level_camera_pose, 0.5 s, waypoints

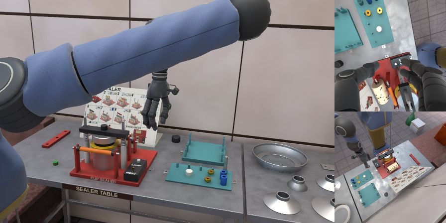R -23 419 1104, -1 100 0, -55 -1 -84, 54, tips 0 -39 176, 15 37 178, -15 37 178. Base. Camera 659, 1 32 95, 100 -4 0
R494605526499600500445499416054t500500500i500500500m500500500 B500500500

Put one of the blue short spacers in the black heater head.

R535617521499600500409499459054
